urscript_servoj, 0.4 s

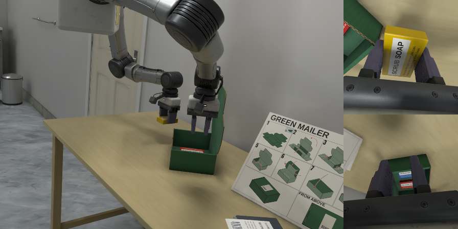R joints 74 52 -113 117 62 -64 -8, 385 -242 209, 0 0 -100, -99 13 0, 30. L joints 7 30 -45 112 26 -94 80, 324 166 114, 0 0 -100, -51 86 0, 50. Torso joints 542. Base. Camera 159 -1278 542, 12 96 -27, 99 -9 11
servoj([1.2878, 0.9019, -1.9780, 2.0469, 1.0852, -1.1190, -0.1424]) # right
rq_move(173) # right
servoj([0.1209, 0.5319, -0.7924, 1.9607, 0.4532, -1.6444, 1.4033]) # left
rq_move(120) # left
set_torso([0.542])
set_base([0.000, 0.000, 0.0000])

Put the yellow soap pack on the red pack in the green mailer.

servoj([1.2881, 0.9022, -1.9777, 2.0473, 1.0864, -1.1188, -0.1428]) # right
servoj([0.3729, 0.3764, -0.9602, 1.7270, 0.5214, -1.6341, 1.0664]) # left
rq_move(128) # left
